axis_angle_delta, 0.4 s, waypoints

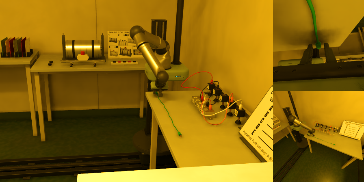R 392 -98 840, -71 1 -71, -2 -100 0, 29. Base. Camera 2217 -485 1545, -93 12 -35, 12 99 2

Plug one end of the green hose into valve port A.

position: -0.1 0.0 -0.1; rotation: 0.05 -1.00 -0.01 0.1; gripper: 0.0
base: 0.0 0.0 0.0
